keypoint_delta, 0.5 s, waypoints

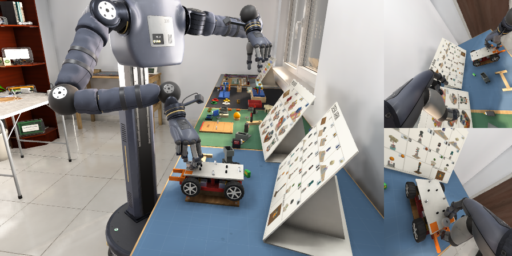R -8 361 720, -1 100 0, 51 1 -86, 35, tips 15 23 124, 24 72 125, 6 73 125, -10 40 59, -22 40 53. L 240 113 1024, 1 100 0, -25 0 97, 46, tips 15 -5 124, 15 -88 125, 6 -44 74, -10 -40 66, -22 -39 60. Base. Camera 1216, 0 33 94, 100 0 0

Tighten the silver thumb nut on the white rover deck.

R498500499471499457534499544t500499500i500500500m500499500r500500505l500499505 L501500500t500501500m500500499r500500500l500500500 B500500500
